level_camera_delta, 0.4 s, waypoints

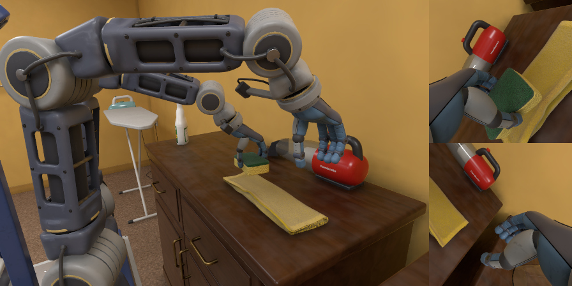R 164 156 411, 0 100 0, 89 0 46, 40, tips 13 13 105, 18 66 106, 3 66 105, -10 66 102. L 92 252 656, 0 100 0, -96 0 -28, 52, tips 13 -7 105, 17 -72 105, 3 -72 105, -11 -68 102. Camera 348, -1 28 96, 100 5 0

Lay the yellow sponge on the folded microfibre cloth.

R500500500500500500501t500500500i500501500m500501500r500500500 L534543462500485499485t499496500i500502500m500501500r500503500
